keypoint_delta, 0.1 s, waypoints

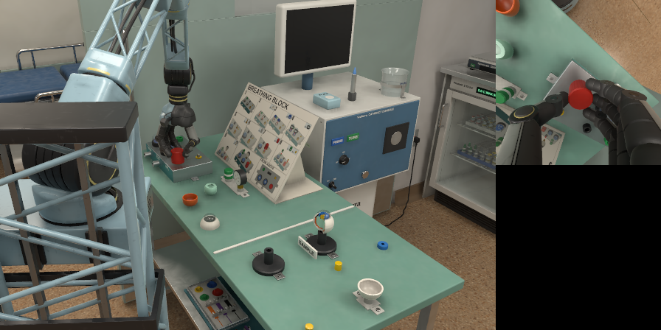R -235 695 1508, -5 100 3, -90 -6 42, 37, tips 0 -27 175, 30 21 176, 0 33 179, -30 20 176. Base. Camera 790, 0 45 89, 100 0 0

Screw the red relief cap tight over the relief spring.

R492500494475500494535501518t500515495i500498499m500486497r500500500 B500500501
